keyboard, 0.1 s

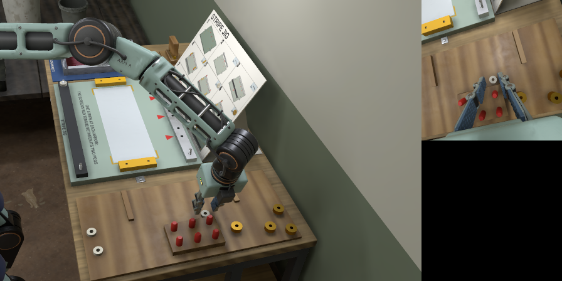R 95 894 842, -11 94 32, 95 0 32, 35. Base. Camera 943, 7 63 77, 99 -12 0

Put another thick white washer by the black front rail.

> f2 w1
